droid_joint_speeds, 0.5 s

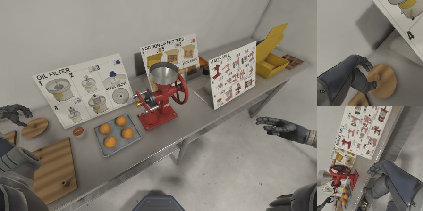R joints 90 51 -61 56 110 -91 21, 421 -447 981, 13 99 -8, 84 -16 -52, 42, tips 15 18 124, 24 75 125, 6 76 125, -10 40 66, -21 39 59. L joints 56 58 3 36 24 -67 -46, 496 677 899, 0 0 -100, -97 -26 0, 40, tips 15 -19 124, 24 -74 125, 6 -74 125, -10 -40 66, -21 -39 60. Torso joints 620. Base. Head 0 50. Camera 110 0 1477, 64 0 -77, 0 -100 0

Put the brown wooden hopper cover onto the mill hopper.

[0.00, 0.00, 0.00, 0.00, 0.00, 0.00, 0.00, 0.56, 0.000, 0.000, 0.000, 0.000, 0.000, 0.000, 0.000, 0.000, 0.000, 0.000, 0.000, 0.000, 0.000, 0.000, 0.000, 0.00, -0.02, 0.01, -0.12, 0.02, 0.13, -0.07, 0.58, 0.000, 0.000, 0.000, 0.000, 0.000, 0.000, 0.000, 0.000, 0.000, 0.000, 0.000, 0.000, 0.000, 0.000, 0.000, 0.000, 0.000, 0.000, 0.000, 0.00, 0.00]
